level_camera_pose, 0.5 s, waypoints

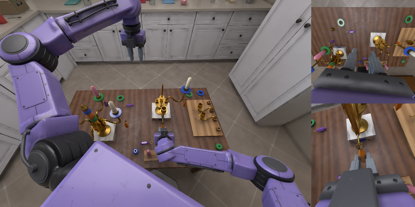R 41 634 271, 0 69 72, 100 0 0, 19. L -92 342 514, 0 100 -1, 99 0 -15, 35. Base. Head 29 54. Camera 746, 0 81 58, 100 0 0
R510659318500569572600500500019 L477585378500600499599500485035 B500500500 E500500

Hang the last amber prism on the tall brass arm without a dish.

R510659317500569572600500501035 L479582376500600497600500494051 E499500
